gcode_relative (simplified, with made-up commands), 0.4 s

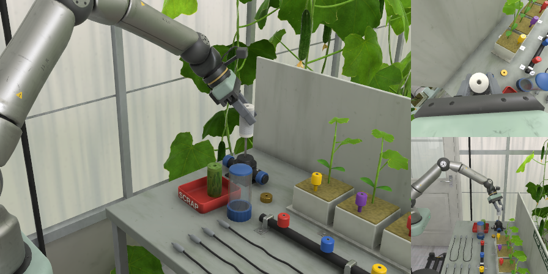R 732 24 177, 42 -49 -76, -76 -66 0, 35. Base. Camera -135 -781 653, 60 68 -41, 75 -66 0

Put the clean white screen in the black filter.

G91 G1 X0.2 Y-0.4 Z-47.2 A0.0 B0.0 C0.0 S30.4
